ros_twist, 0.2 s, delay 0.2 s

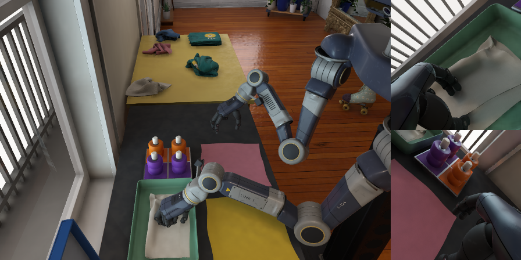R 404 -290 103, 0 0 -100, 99 16 0, 70, tips 15 4 124, 24 90 126, 6 89 125, -10 40 66, -22 39 59. L 620 88 20, 1 0 -100, -100 -1 -1, 42, tips 15 -18 124, 23 -76 125, 7 -75 125, -10 -40 66, -21 -39 59. Base. Camera 579 713 848, -4 -80 -60, -100 5 0

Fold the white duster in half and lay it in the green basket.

right_twist: {linear: {x: 0.000, y: 0.000, z: 0.000}, angular: {x: 0.00, y: 0.00, z: 0.00}}
right_gripper: {position: 0.070}
right_thumb: {thumb_x: 0.000, thumb_y: 0.000, thumb_z: 0.000}
right_index: {index_x: 0.000, index_y: 0.000, index_z: 0.000}
right_middle: {middle_x: 0.000, middle_y: 0.000, middle_z: 0.000}
right_ring: {ring_x: 0.000, ring_y: 0.000, ring_z: 0.000}
right_little: {little_x: 0.000, little_y: 0.000, little_z: 0.000}
left_twist: {linear: {x: -0.012, y: -0.002, z: -0.001}, angular: {x: 0.00, y: 0.00, z: 0.00}}
left_gripper: {position: 0.023}
left_thumb: {thumb_x: 0.003, thumb_y: -0.051, thumb_z: -0.005}
left_index: {index_x: 0.000, index_y: 0.034, index_z: 0.000}
left_middle: {middle_x: 0.000, middle_y: 0.025, middle_z: 0.000}
left_ring: {ring_x: 0.000, ring_y: 0.000, ring_z: 0.000}
left_little: {little_x: 0.000, little_y: 0.000, little_z: 0.000}
cmd_vel: {linear: {x: 0.000, y: 0.000}, angular: {z: 0.00}}
